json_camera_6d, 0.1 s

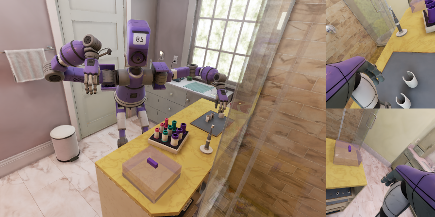R -341 -108 856, -9 88 47, 17 47 -86, 96, tips 15 -12 123, 21 106 124, 4 106 125, -13 107 122. L 391 3 1200, -9 88 46, -18 -47 86, 47, tips 15 -16 124, 24 -78 125, 6 -78 125, -10 -40 66. Base. Camera 621, 8 -88 -47
{"right": {"position": [-0.341, -0.108, 0.856], "rotation": [0.982, -0.006, 0.191, 0.171, 0.473, -0.864], "gripper": 0.096, "thumb": [0.015, -0.012, 0.123], "index": [0.021, 0.106, 0.124], "middle": [0.004, 0.106, 0.125], "ring": [-0.013, 0.107, 0.122]}, "left": {"position": [0.391, 0.003, 1.200], "rotation": [-0.979, 0.005, -0.203, -0.182, -0.471, 0.863], "gripper": 0.047, "thumb": [0.015, -0.016, 0.124], "index": [0.024, -0.078, 0.125], "middle": [0.006, -0.078, 0.125], "ring": [-0.010, -0.040, 0.066]}, "base": [0.000, 0.000, 0.000]}

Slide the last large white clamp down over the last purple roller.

{"right": {"position": [-0.340, -0.108, 0.856], "rotation": [0.981, -0.006, 0.192, 0.171, 0.473, -0.864], "gripper": 0.096, "thumb": [0.015, -0.012, 0.123], "index": [0.021, 0.106, 0.124], "middle": [0.004, 0.106, 0.125], "ring": [-0.013, 0.107, 0.122]}, "left": {"position": [0.428, 0.001, 1.231], "rotation": [-0.980, 0.010, -0.200, -0.181, -0.473, 0.862], "gripper": 0.048, "thumb": [0.015, -0.016, 0.124], "index": [0.024, -0.078, 0.125], "middle": [0.006, -0.078, 0.125], "ring": [-0.009, -0.040, 0.065]}, "base": [0.000, 0.000, 0.000]}
